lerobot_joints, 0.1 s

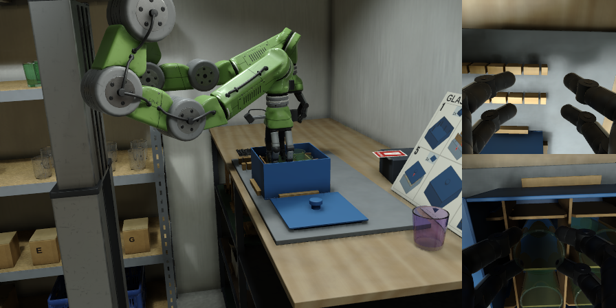R joints -27 -29 79 64 120 148 57, 409 -27 105, 1 2 -100, 0 100 2, 31, tips 19 -23 146, 18 24 146, -18 25 146, -18 -24 146. L joints 11 -8 85 35 121 146 -69, 518 279 153, 0 0 -100, 100 1 0, 46, tips 19 31 146, 18 -31 146, -18 -31 146, -18 32 147. Torso joints 807. Base. Camera 134 -1187 452, 12 96 -26, 99 -14 -5
{"right_j1.pos": -27.2, "right_j2.pos": -29.1, "right_j3.pos": 78.9, "right_j4.pos": 64.1, "right_j5.pos": 120.0, "right_j6.pos": 148.4, "right_j7.pos": 57.0, "right_grip.pos": 24, "right_thumb_x.pos": 18.8, "right_thumb_y.pos": -22.9, "right_thumb_z.pos": 146.0, "right_index_x.pos": 18.4, "right_index_y.pos": 23.7, "right_index_z.pos": 145.9, "right_middle_x.pos": -18.4, "right_middle_y.pos": 24.8, "right_middle_z.pos": 146.0, "right_ring_x.pos": -18.4, "right_ring_y.pos": -24.2, "right_ring_z.pos": 146.2, "left_j1.pos": 10.6, "left_j2.pos": -8.4, "left_j3.pos": 85.4, "left_j4.pos": 35.0, "left_j5.pos": 121.3, "left_j6.pos": 146.3, "left_j7.pos": -69.1, "left_grip.pos": 37, "left_thumb_x.pos": 18.6, "left_thumb_y.pos": 31.2, "left_thumb_z.pos": 146.1, "left_index_x.pos": 18.4, "left_index_y.pos": -31.2, "left_index_z.pos": 146.4, "left_middle_x.pos": -18.4, "left_middle_y.pos": -31.2, "left_middle_z.pos": 146.2, "left_ring_x.pos": -18.4, "left_ring_y.pos": 31.8, "left_ring_z.pos": 146.6, "t1.pos": 807.3, "forward.pos": 0.0, "left.pos": 0.0, "turn_left.pos": 0.0}

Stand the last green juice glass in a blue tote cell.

{"right_j1.pos": -27.1, "right_j2.pos": -29.1, "right_j3.pos": 78.6, "right_j4.pos": 64.4, "right_j5.pos": 120.1, "right_j6.pos": 148.2, "right_j7.pos": 57.1, "right_grip.pos": 17, "right_thumb_x.pos": 18.8, "right_thumb_y.pos": -21.4, "right_thumb_z.pos": 145.5, "right_index_x.pos": 18.4, "right_index_y.pos": 21.3, "right_index_z.pos": 145.4, "right_middle_x.pos": -18.4, "right_middle_y.pos": 22.4, "right_middle_z.pos": 145.5, "right_ring_x.pos": -18.4, "right_ring_y.pos": -21.7, "right_ring_z.pos": 145.7, "left_j1.pos": 10.6, "left_j2.pos": -8.4, "left_j3.pos": 85.4, "left_j4.pos": 35.0, "left_j5.pos": 121.3, "left_j6.pos": 146.3, "left_j7.pos": -69.1, "left_grip.pos": 37, "left_thumb_x.pos": 18.6, "left_thumb_y.pos": 31.0, "left_thumb_z.pos": 146.1, "left_index_x.pos": 18.4, "left_index_y.pos": -31.4, "left_index_z.pos": 146.4, "left_middle_x.pos": -18.4, "left_middle_y.pos": -31.9, "left_middle_z.pos": 146.1, "left_ring_x.pos": -18.4, "left_ring_y.pos": 32.2, "left_ring_z.pos": 146.6, "t1.pos": 807.3, "forward.pos": -0.2, "left.pos": 0.1, "turn_left.pos": 0.0}
